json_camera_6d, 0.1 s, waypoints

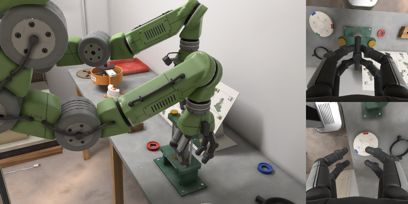R 108 150 793, -2 89 46, 93 -15 32, 38, tips 18 -27 146, 18 27 146, -18 27 146, -18 -27 146. L 107 -31 958, -3 89 46, -47 -41 78, 7, tips 19 13 146, 18 -11 146, -18 -11 146, -18 12 146. Base. Camera 756, 2 -89 -46
{"right": {"position": [0.108, 0.150, 0.793], "rotation": [-0.354, -0.440, 0.825, 0.935, -0.147, 0.323], "gripper": 0.038, "thumb": [0.018, -0.027, 0.146], "index": [0.018, 0.027, 0.146], "middle": [-0.018, 0.027, 0.146], "ring": [-0.018, -0.027, 0.146]}, "left": {"position": [0.107, -0.031, 0.958], "rotation": [-0.881, 0.196, -0.431, -0.473, -0.412, 0.779], "gripper": 0.007, "thumb": [0.019, 0.013, 0.146], "index": [0.018, -0.011, 0.146], "middle": [-0.018, -0.011, 0.146], "ring": [-0.018, 0.012, 0.146]}, "base": [0.000, 0.000, 0.000]}

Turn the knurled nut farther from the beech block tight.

{"right": {"position": [0.108, 0.150, 0.794], "rotation": [-0.364, -0.437, 0.823, 0.931, -0.146, 0.334], "gripper": 0.038, "thumb": [0.018, -0.028, 0.146], "index": [0.018, 0.028, 0.146], "middle": [-0.018, 0.027, 0.146], "ring": [-0.018, -0.027, 0.146]}, "left": {"position": [0.107, -0.022, 0.963], "rotation": [-0.883, 0.193, -0.428, -0.469, -0.406, 0.785], "gripper": 0.000, "thumb": [0.019, -0.004, 0.138], "index": [0.019, 0.013, 0.133], "middle": [-0.018, 0.012, 0.135], "ring": [-0.018, -0.011, 0.135]}, "base": [0.000, 0.000, 0.000]}
